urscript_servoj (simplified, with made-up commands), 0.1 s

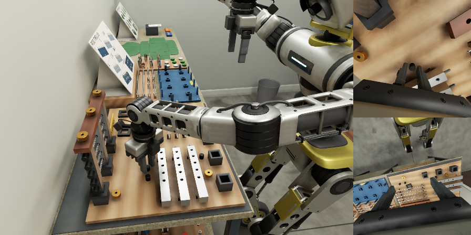R joints 129 40 -85 124 -48 97 -91, 259 -113 1168, 1 0 -100, 0 100 0, 92. L joints 85 9 -99 51 -87 79 -3, 569 75 888, 0 -1 -100, -70 -71 0, 24. Torso joints 421. Base. Camera 538 584 1419, -10 -82 -57, -99 12 -1
right: servoj([2.2524, 0.6929, -1.4760, 2.1681, -0.8391, 1.6891, -1.5897])
right: rq_move(43)
left: servoj([1.4901, 0.1637, -1.7258, 0.8968, -1.5237, 1.3851, -0.0457])
left: rq_move(199)
set_torso([0.421])
set_base([0.000, 0.000, 0.0000])

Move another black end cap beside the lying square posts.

right: servoj([2.1989, 0.7303, -1.5184, 2.2255, -0.9431, 1.6545, -1.5785])
right: rq_move(135)
left: servoj([1.5360, 0.2560, -1.7089, 1.0325, -1.5137, 1.4032, -0.0240])
set_base([0.000, 0.000, 0.0001])
